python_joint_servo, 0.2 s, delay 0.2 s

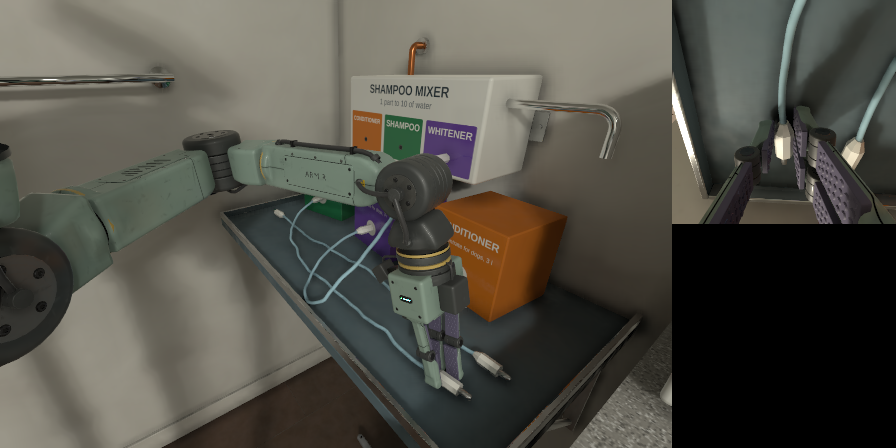R joints -25 92 86 120 -96 -77 10, 558 -303 23, -6 -26 -97, 97 -25 1, 17. Torso joints 608. Base. Camera 228 -376 382, 73 53 -43, 58 -82 -2
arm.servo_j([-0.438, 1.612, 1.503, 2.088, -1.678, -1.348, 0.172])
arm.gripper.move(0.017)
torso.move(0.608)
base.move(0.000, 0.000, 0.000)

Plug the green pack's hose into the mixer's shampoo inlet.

arm.servo_j([-0.454, 1.642, 1.441, 2.088, -1.732, -1.388, 0.140])
arm.gripper.move(0.000)
